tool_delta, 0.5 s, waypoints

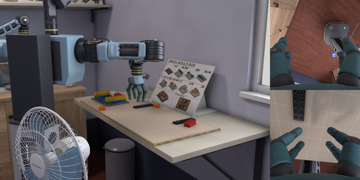R 6 423 1699, -1 100 0, 63 0 -77, 52, tips 19 -34 131, 19 34 131, -19 34 131, -19 -34 131. L -681 212 1930, 0 100 0, 90 0 -44, 112, tips 19 66 131, 19 -66 131, -19 -66 131, -19 66 131. Base. Camera 510, 0 22 98, 100 1 0

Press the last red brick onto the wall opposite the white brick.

R526697500499500486501t500499500i500500500m500500500r500500500 L500500500500500500500 B500500500
